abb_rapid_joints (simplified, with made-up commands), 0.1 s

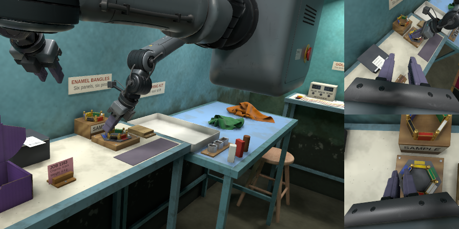R joints 87 8 -114 97 -55 -36 -20, 506 38 69, 51 14 -85, 25 -97 0, 14. L joints 114 90 -111 122 -49 22 -109, 449 305 287, 37 -64 -68, -87 -50 0, 34. Torso joints 556. Base. Camera -237 770 436, 52 -81 -28, -82 -56 9
T_ROB_R: MoveAbsJ [87.4,7.7,-114.1,96.7,-55.2,-35.7,-20.1], v10, fine, tool0;
T_ROB_R: g_MoveTo 13.7;
T_ROB_L: MoveAbsJ [114.0,90.5,-110.5,121.7,-49.1,22.1,-109.2], v10, fine, tool0;
T_ROB_L: g_MoveTo 33.8;
Set_torso [555.8];
Set_base [0.0,0.0,0.0];

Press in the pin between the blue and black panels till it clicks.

T_ROB_R: MoveAbsJ [89.5,8.6,-112.0,100.9,-59.9,-35.5,-16.1], v200, fine, tool0;
T_ROB_R: g_MoveTo 53.7;
Set_base [-0.1,0.1,0.0];
